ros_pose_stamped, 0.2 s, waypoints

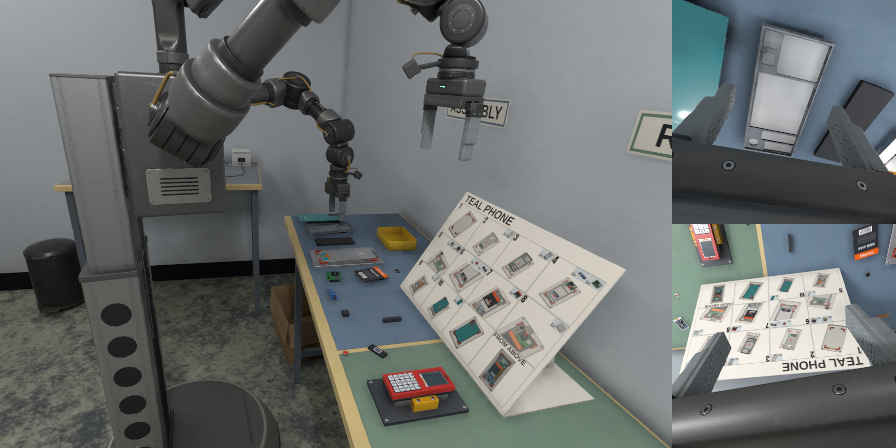R 517 -366 399, 0 0 -100, 0 100 0, 110. L 542 215 67, 0 0 -100, 0 -100 0, 88. Base. Camera 71 -947 500, 35 87 -35, 93 -35 6
right_pose: {position: {x: 0.5168, y: -0.3660, z: 0.3993}, orientation: {x: 0.000, y: -1.000, z: 0.000, w: 0.000}}
right_gripper: {position: 0.1100}
left_pose: {position: {x: 0.5416, y: 0.2153, z: 0.0669}, orientation: {x: 1.000, y: 0.000, z: 0.002, w: 0.001}}
left_gripper: {position: 0.0881}
base: {forward: 0.0000, left: 0.0000, turn_left: 0.000}

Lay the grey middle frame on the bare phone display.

right_pose: {position: {x: 0.5169, y: -0.3656, z: 0.3994}, orientation: {x: 0.000, y: -1.000, z: 0.000, w: 0.000}}
left_pose: {position: {x: 0.5413, y: 0.2144, z: 0.0538}, orientation: {x: 1.000, y: 0.000, z: 0.002, w: 0.001}}
base: {forward: 0.0001, left: 0.0000, turn_left: 0.000}
